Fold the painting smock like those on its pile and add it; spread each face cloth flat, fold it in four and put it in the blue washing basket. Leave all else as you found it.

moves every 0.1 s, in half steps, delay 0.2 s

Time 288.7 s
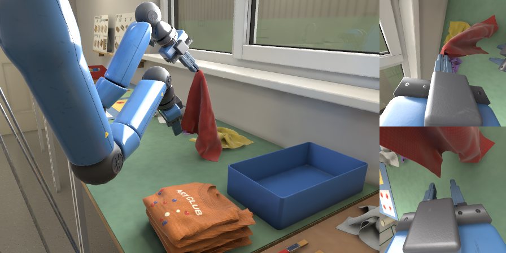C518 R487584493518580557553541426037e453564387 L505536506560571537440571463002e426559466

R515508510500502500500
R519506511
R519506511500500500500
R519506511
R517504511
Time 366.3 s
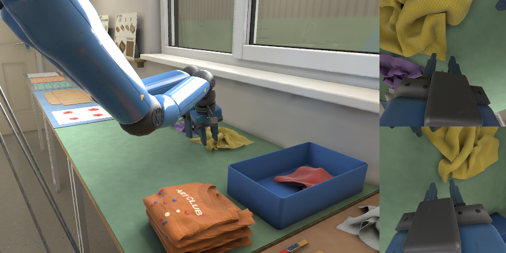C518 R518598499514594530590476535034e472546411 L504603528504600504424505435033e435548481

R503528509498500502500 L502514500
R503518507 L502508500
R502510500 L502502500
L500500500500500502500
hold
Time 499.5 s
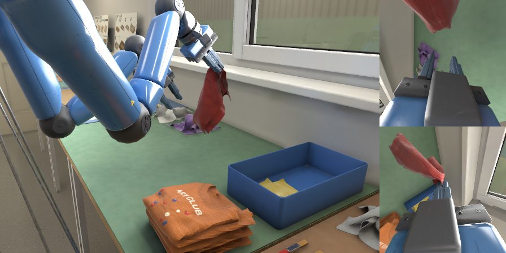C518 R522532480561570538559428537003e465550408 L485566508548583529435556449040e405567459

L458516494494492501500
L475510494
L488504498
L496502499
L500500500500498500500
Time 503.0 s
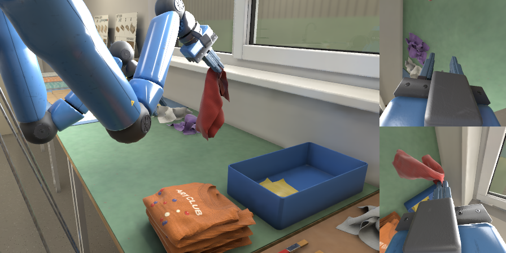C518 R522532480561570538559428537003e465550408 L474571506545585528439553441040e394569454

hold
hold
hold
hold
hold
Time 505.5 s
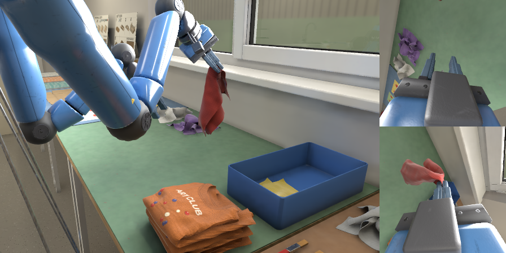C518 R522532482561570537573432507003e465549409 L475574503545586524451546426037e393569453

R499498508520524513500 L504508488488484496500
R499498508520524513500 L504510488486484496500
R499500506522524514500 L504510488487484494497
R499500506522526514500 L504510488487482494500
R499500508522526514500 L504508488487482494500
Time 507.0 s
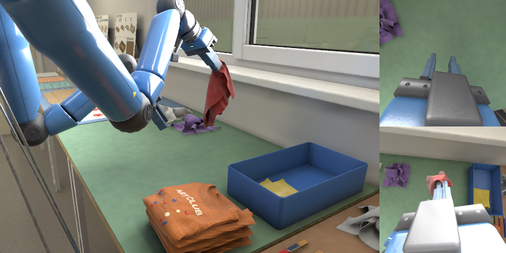C518 R522532488560572536565483426003e465546413 L479582494549586515500517401034e389569451

R499500506515518510500 L503506492490488497500
R499498506515516508500 L503506494492488497500
R499498504513514508500 L503504494492490497500
R500500502511512508500 L501504494492492497500
R500500502509510505500 L501504494494494497500
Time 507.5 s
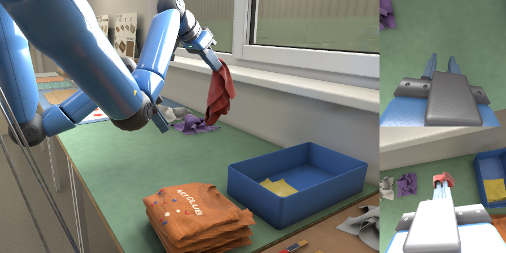C518 R522532489559572536552500415003e465545414 L480583492550586513511509401031e388569450

R500500502508508503500 L501504496496494497500
R500498502504506503500
R500498502502504502500 L500500498498498500500
hold
hold
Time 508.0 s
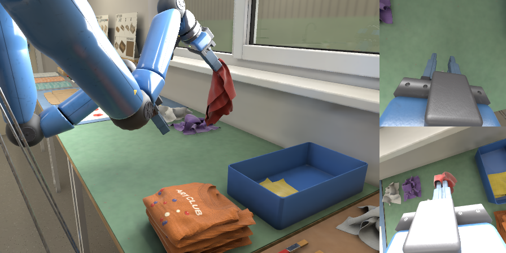C518 R522532490559572536544509411003e466545415 L480585491551585512517503402031e387569449

hold
hold
hold
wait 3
L506498499501500496500
L512496500501498494500
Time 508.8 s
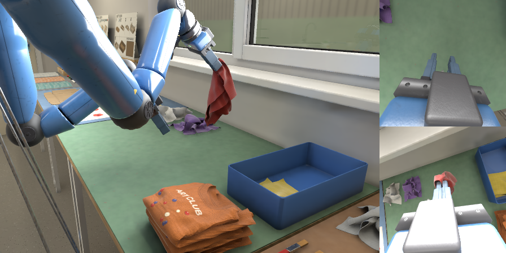C518 R522532490559572536544509410003e466545415 L480585491551585511517503402031e387569449

L518494499502498490500
L527492498504496484500
L533490499505496481500
L536488500503496478500
L539486498504494476500
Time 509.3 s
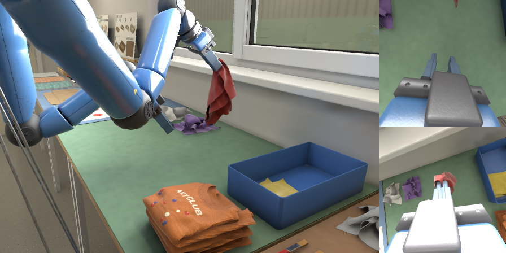C518 R522532490559572536544509410003e466545415 L484583490558581514520503402031e386569449

L541486496504494474500
L541488498504494474500
L539488498504494476500
L535488499505496479500
L531490499505496483500
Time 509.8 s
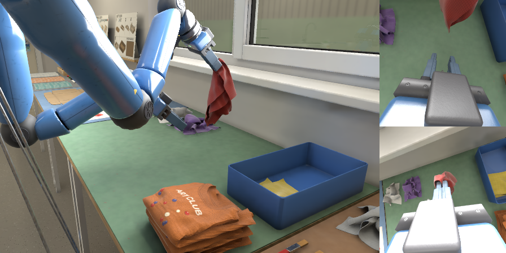C518 R522532490559572536544509410003e466545415 L495580490573565520525501403031e384569448

L522492499502496488500
L512494500501498492500
L506498499
hold
hold
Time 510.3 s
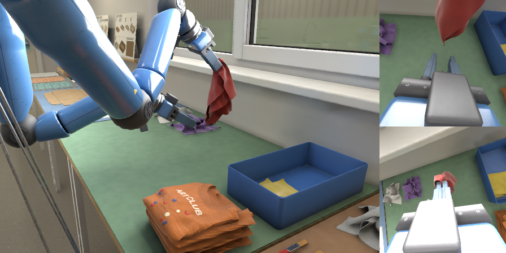C518 R522532490559572536544509410003e466545415 L503578490581554525529500404031e384569448

hold
L506498501500496498497
L512496502501492494496
L522494503503488492500
L527494506503484492500
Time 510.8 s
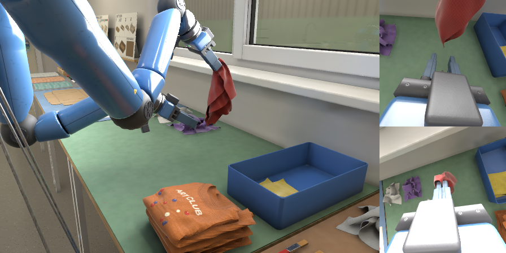C518 R522532490559572536544509410003e466545415 L504578490581552526531500405031e384569448

L529492507503484492497
L529494508503486492500
L527500510501488492500
L524504512501492494500
L524506514503494496500
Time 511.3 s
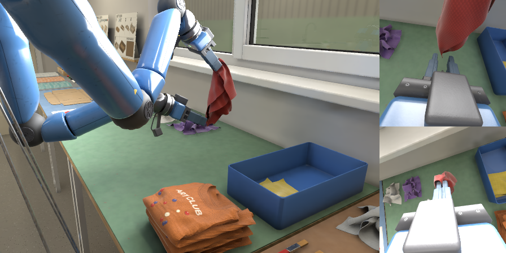C518 R522532490559572536544509410003e466545415 L511576492580545539543500410026e389569450

L522508514502494498500
L519506511500494498500
L511506506500496498500
L506502503
hold
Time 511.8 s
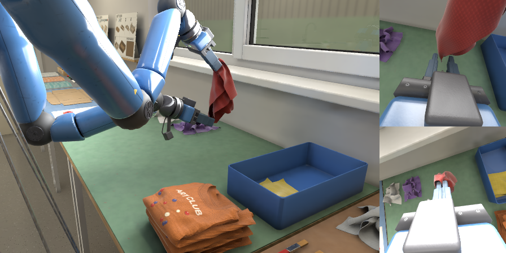C518 R522532490559572536544509410003e466545415 L517578496579542544549500413026e394569451

hold
hold
hold
hold
hold
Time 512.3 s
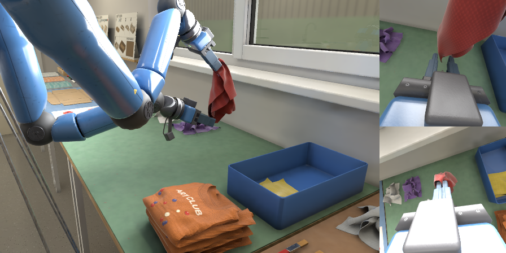C518 R522532490559572536544509410003e466545415 L518579496579542544549500413026e395569451

hold
hold
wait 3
L496500497
L493500495
L493498495
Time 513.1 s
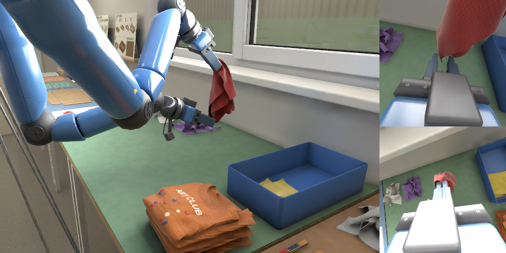C518 R522532490559572536544509410003e466545415 L518579496579542544549500413026e395569451

L492498497502498502500
hold
L498500498500500500500
hold
L500500500500500500490
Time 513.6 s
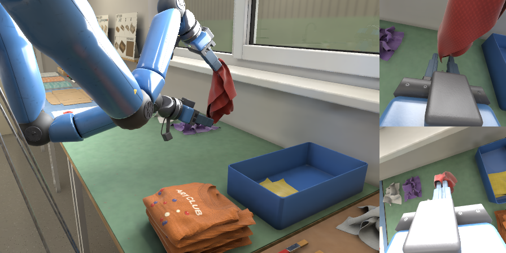C518 R522532490559572536544509410003e466545415 L516579495578543545550501413026e394569451

hold
hold
hold
hold
hold
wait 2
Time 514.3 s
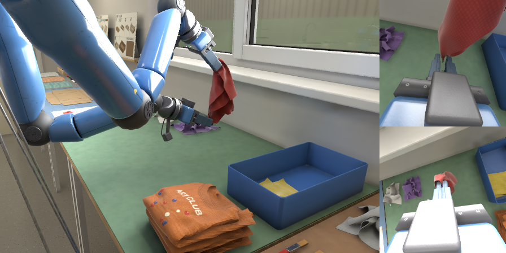C518 R522532490559572536544509410003e466545415 L516579495578542545550501413016e393569451

L500498500500500500492
hold
L500500500500500500503
hold
L500500500500500500495
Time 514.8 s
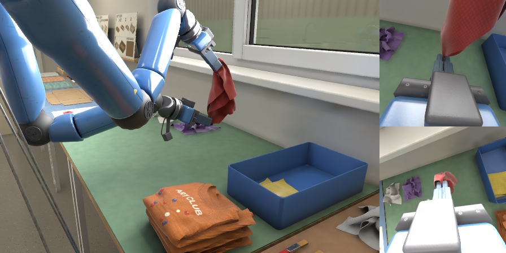C518 R522532490559572536544509410003e466545415 L516579495578542545550501413006e394569451

hold
hold
hold
hold
hold
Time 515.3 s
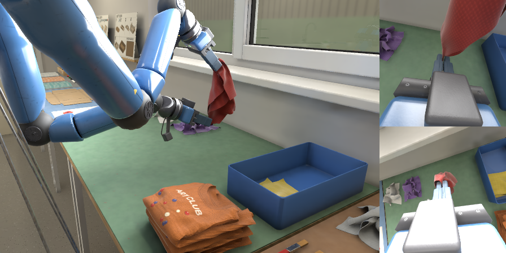C518 R522532490559572536544509410003e466545415 L516579495578543545550501413003e394569451

hold
hold
hold
hold
hold
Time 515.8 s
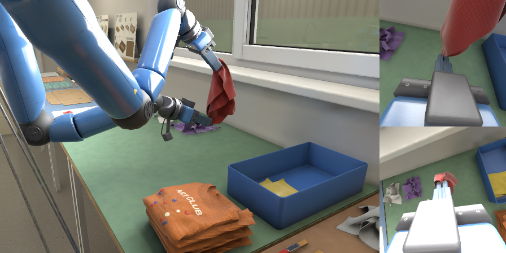C518 R522532490559572536544509410003e466545415 L516579495578542545550501413002e394569451

hold
hold
hold
R501502496 L495498503498504502500
R503506492 L493496507497508504500
R508512489498500502500 L488494514497514508500
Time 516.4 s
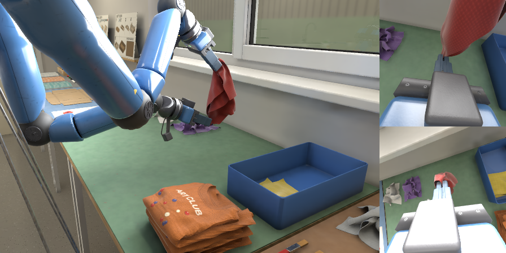C518 R522532490559572536544509410003e466545415 L516579495578542545550501413002e394569451

R511516483498498502500 L485490520496518512500
R511520479496498501500 L482488524494524513500
R512524477496498501500 L480486525494526515500
R514524478495496503500 L480484527494528515500
R514526478495496503500 L480482525496528514500
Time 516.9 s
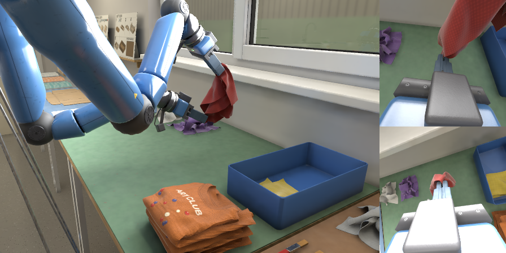C518 R524536486558574535545508411003e466547412 L513577499580551531536500407002e394569452

R513526480496498501500 L483482522498524512500
R511524481496498501500 L485484518498520510500
R509524481495496503500 L488484514503518509500
R509524483497496504500 L490484511507514509500
R509526483497494504500 L490484511511512510500
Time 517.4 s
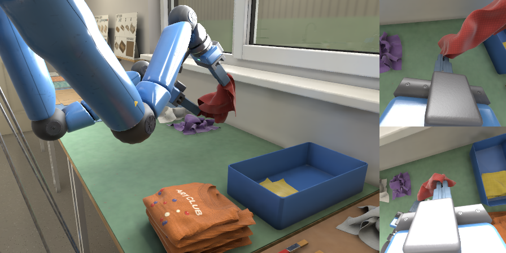C518 R527543481555576534547505412003e468550407 L508572506579561510513500401002e400568458

R507528483497494504500 L493482509515514510500
R507528483498494502500 L493480509521514511500
R507528483498494502500 L490480511524512512500
R504528484497492504500 L491480509526512514500
R502528484497492504500 L493478507528514514500
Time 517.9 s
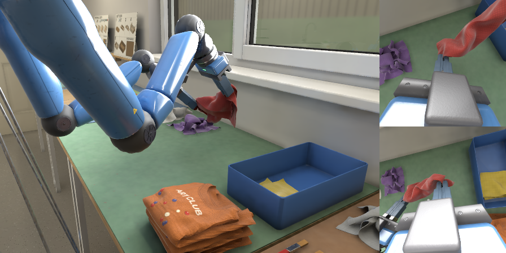C518 R530551476551579534552504414003e468554401 L505568509574567508499513401002e405566463

R502528484497492504500 L495476507530514513500
R502524486498494502500 L495478507530514513500
R502522488498494502500 L495476505530514513500
R500518488500492502512 L495476503528514512500
R498514490502492500500 L498476502526514512500
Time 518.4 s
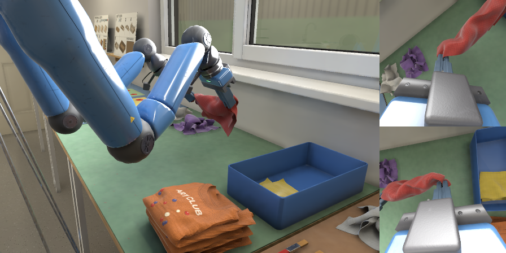C518 R531558472546581536557503418003e468557396 L503562511566573518483538409002e409565464

R498512490502492500527 L498474500525514510500
R496510489502492500500 L498472500523514510500
R494510489502492500500 L500468500521514509500
R485514490504490501500 L502464500521516509500
R479514489506490501500 L500462498523516510500
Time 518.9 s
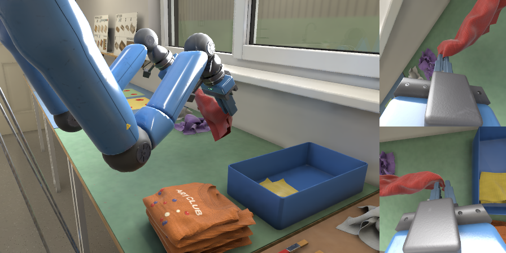C518 R530563469543581540563504423021e467559391 L502555511562574528467557424002e414564465

R472516486506488499500 L501460496523518510500
R469518481506486499500 L501460496521518509500
R465520480508484499500 L502460498521516509500
R462520482509484497500 L502462498519514507500
R466520485509484495500 L500466498517514507500
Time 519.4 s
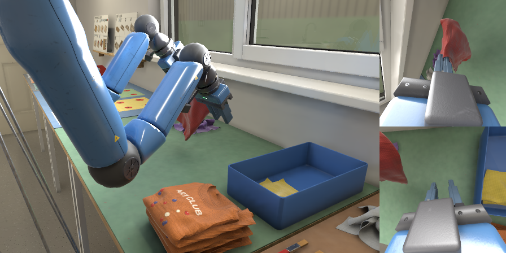C518 R524567465538579548571508430030e461564382 L503544511560573533450566444002e420561467

R468522487507484495500 L500470498513512506500
R466524495507484493500 L502476498510508503500
R463526506507484491500 L500484500506506501500
R459528518505484491500 L500488500504504501500
R456528526506482489500 L500492500502502498500
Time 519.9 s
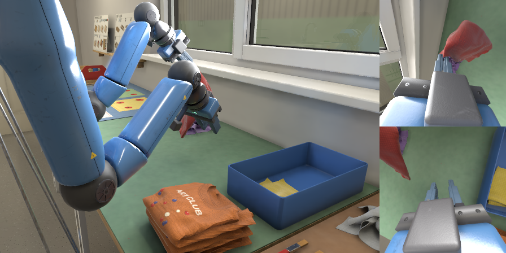C518 R515573461533573560582509443030e452568370 L503536511560571537441570461002e425558468

R455526530506482487500 L500494500
R457522528506486487500
R468518523505490491500 L500496500500498498500
R479512517503492494500
R489506506
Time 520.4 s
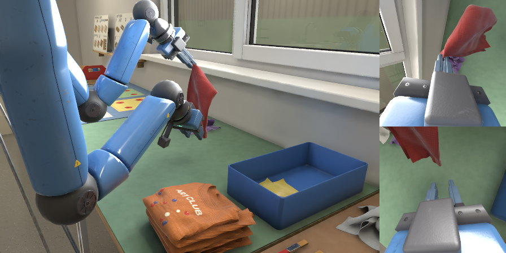C518 R503580468531566568590502457030e446569363 L503534511561570537440571463002e426558468

hold
R500500500
hold
hold
hold
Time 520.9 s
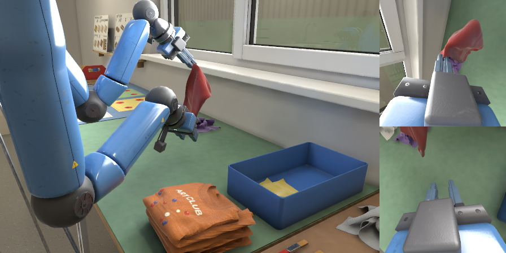C518 R500582470530564570592500460030e446569362 L503533511561570538441572463002e426558468

hold
hold
hold
hold
hold
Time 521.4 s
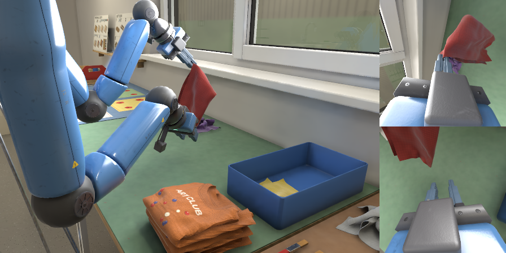C518 R500582470530564570592500460030e446569362 L503533511561570538441572463002e426558468

hold
hold
hold
hold
hold
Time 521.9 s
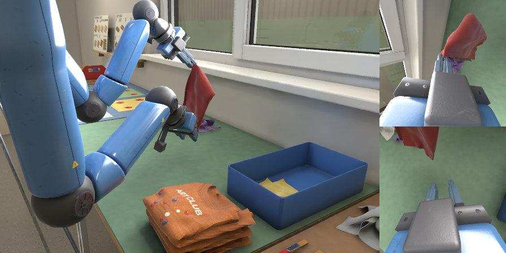C518 R500582470530564570592500460030e446569362 L503533511561570538441572463002e426558468

hold
hold
hold
hold
hold
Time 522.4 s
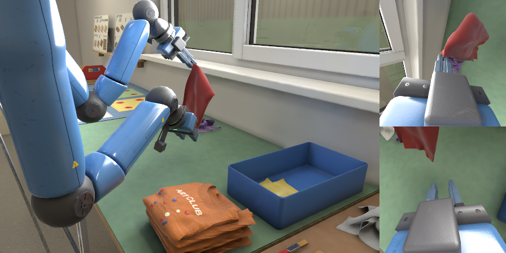C518 R500582470530564570592500460030e446569362 L503533511561570538441572463002e426558468

hold
hold
hold
hold
hold
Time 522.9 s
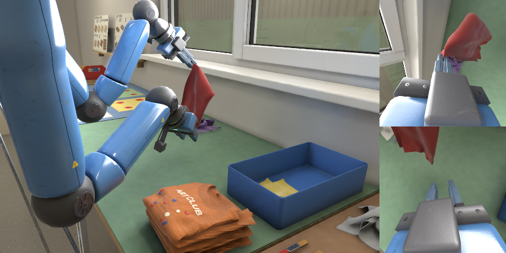C518 R500582470530564570592500460030e446569362 L503533511561570538441572463002e426558468

hold
hold
hold
hold
hold
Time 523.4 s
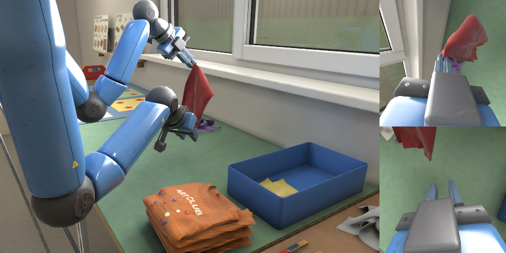C518 R500582470530564570592500460030e446569362 L503533511561570538441572463002e426558468

hold
hold
hold
hold
hold
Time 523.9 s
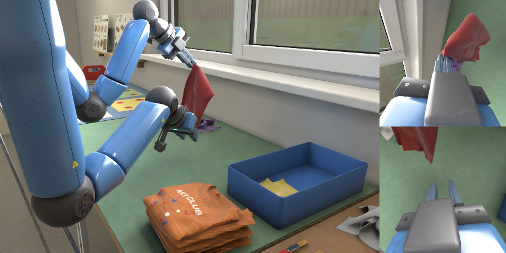C518 R500582470530564570592500460030e446569362 L503533511561570538441572463002e426558468

hold
hold
hold
hold
hold
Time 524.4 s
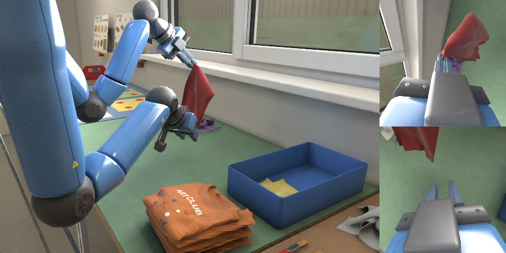C518 R500582470530564570592500460030e446569362 L503533511561570538441572463002e426558468

hold
hold
hold
hold
hold
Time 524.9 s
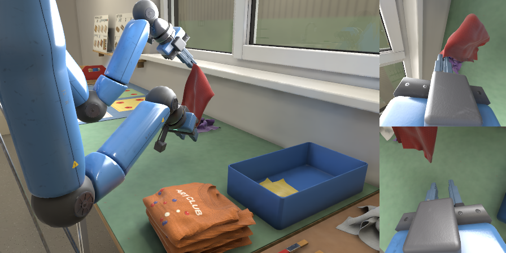C518 R500582470530564570592500460030e446569362 L503533511561570538441572463002e426558468

hold
hold
hold
R500498502 L500498500498498498500
L500498500494494497500
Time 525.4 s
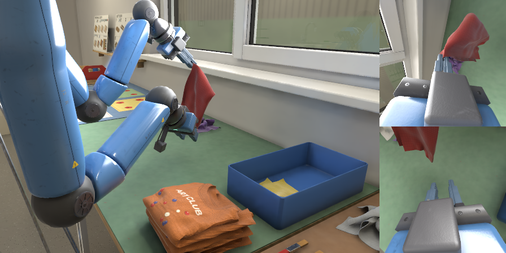C518 R500582470530564570592500460030e446569362 L503533511561570538441572463002e426558468

R498498502502500498500 L500500500493490495500
R497498504502502498500 L500500498489488492500
R497498504 L500498498487486492500
R495498505502502498500 L502498500485482492500
R495498505502502498500 L502498500483480491500
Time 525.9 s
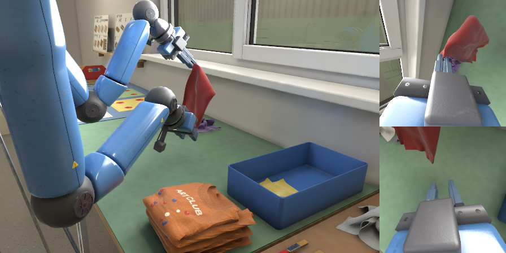C518 R500582471531563571591500459030e445569362 L503533510561569538447572455002e426558468

R497498506502502498500 L502498498481480489500
R497496506504504499500 L502498498482478487500
R495498505504504499500 L502498498480476487500
R495496507504502499500 L502498498478476486500
R495496507502502498500 L504498499478474486500
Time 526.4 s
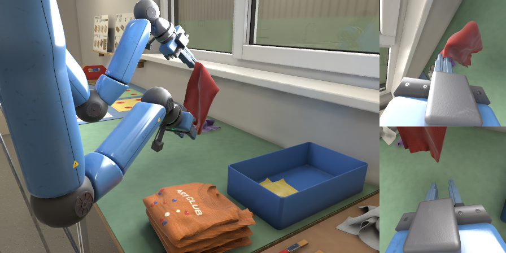C518 R499581473534561571590500457030e445569362 L504533510561570538464567435002e427557468

R497496508502504498497 L504498501478474486500
R497498508504504499500 L504498501478474486500
R495498507504502499500 L502498498478474486500
R495496505502502498500 L502498498478476486500
R495496505503504496500 L502498498478476486500
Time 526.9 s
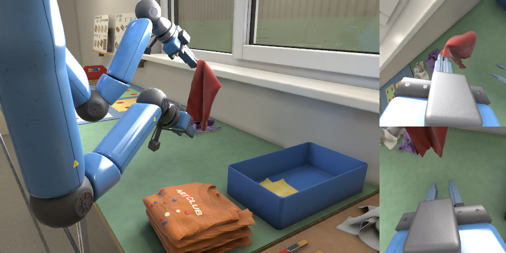C518 R498581475537558572589500454027e445569362 L505533510560570538491554416002e428557468

R495496507505504497500 L502498498477476488500
R495498507 L502498498479478489500
R497498506502502500500 L504498501481478489500
R497496506502504498500 L502498500483480489500
R497498506502502498500 L502498498485482490500
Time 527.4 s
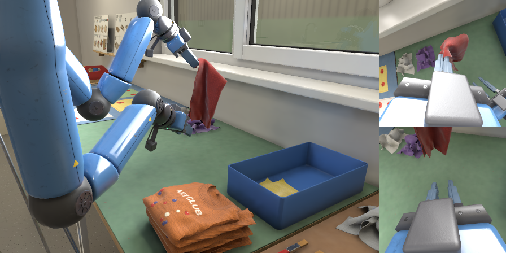C518 R496580476540556573588500452027e445569362 L505532510560571538515536408002e429556469

R497498504502502498500 L500500498485484492500
R498498502 L500500498489488494500
R498500502 L500498500491490495500
R498500502502500500500 L502498500493492495500
R500498502
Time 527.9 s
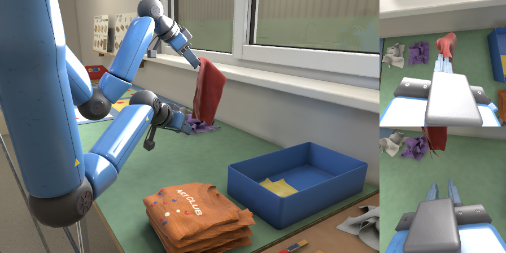C518 R496580478542554573587500450027e445569362 L506532510560571537535519408002e429556469

hold
hold
hold
hold
hold
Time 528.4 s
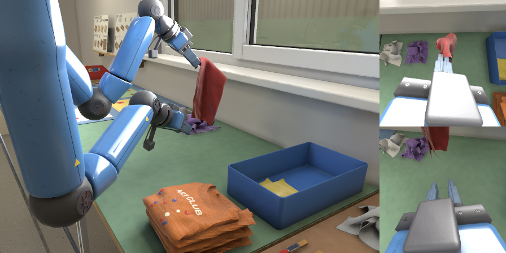C518 R495580478542553573587500450027e445569362 L506532510560571537538516409002e429556469

hold
hold
hold
hold
hold
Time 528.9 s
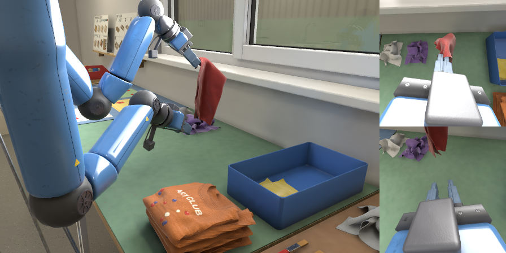C518 R495580478542553573587500450027e445569362 L506532510560571537538516409002e429556469

hold
hold
hold
hold
hold
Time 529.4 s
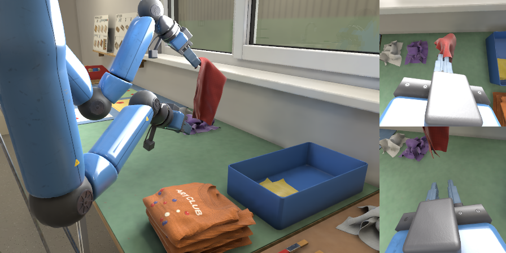C518 R495580478542553573587500450027e445569362 L506532510560571537538516409002e429556469

hold
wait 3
R502498502500498500500
R505496505502496498497
R509494509504490499500
R512492514506486499500
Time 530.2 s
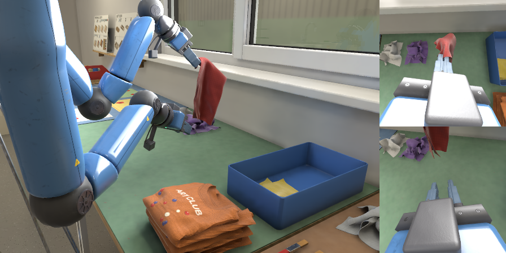C518 R496579478542553574587500450027e445569362 L506532510560571537538516409002e429556469

R518488517507482497500
R519486519509480497497
R521486521509478497500
R521484521509478497500
R521486521509478497500
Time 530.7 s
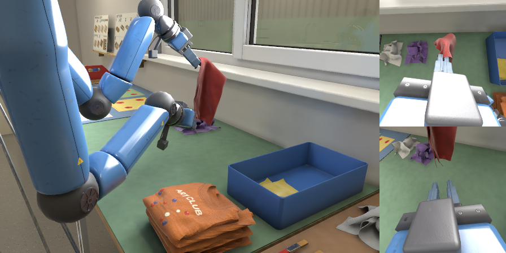C518 R500577482532548582593501463023e447569365 L506532510560571537538516409002e429556469

R519486521509480497500
R517488519509482497497
R514488514509484497500
R511490510504488499500
R505494507502492498500
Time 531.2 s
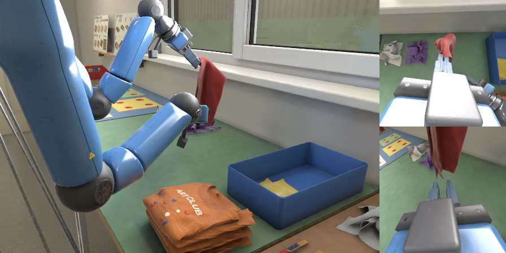C518 R506573489515539591599500484020e452568371 L506532510560571537538516409002e429556469

R502498502
hold
hold
hold
R499500504
R501502508
